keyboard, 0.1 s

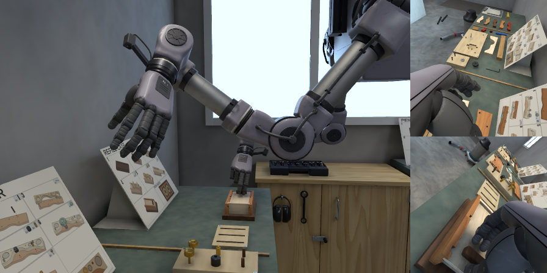R 137 375 1271, -17 98 -1, -17 -4 -99, 28, tips 15 25 124, 22 69 125, 5 67 125, -12 42 60, -27 38 55. L -162 73 613, -64 77 -3, -35 -25 90, 96, tips 15 12 123, 26 -105 124, 5 -106 125, -16 -106 122, -40 -102 103. Base. Camera 439, 0 13 99, 100 2 0

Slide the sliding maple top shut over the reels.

R> x1 ring 0 0 2
